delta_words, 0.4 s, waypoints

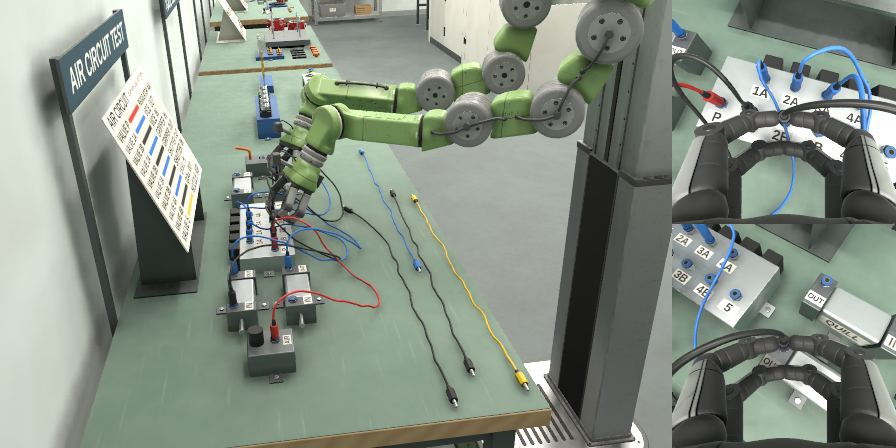R -171 646 1601, -42 82 -38, -67 0 74, 7, tips 18 -11 130, 18 12 130, -18 5 131, -18 -5 131. L -159 638 1352, -53 82 -22, -38 0 92, 7, tips 19 12 131, 18 -12 131, -18 -5 132, -18 5 131. Base. Camera 709, -2 44 90, 100 4 0

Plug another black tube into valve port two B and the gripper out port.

R down 1 tipaway 0 close 7t500518487i500473479m500473476r500528476 L down 4 tipaway 0 close 7t499490495i500516491m500516490r500484490 B500501500
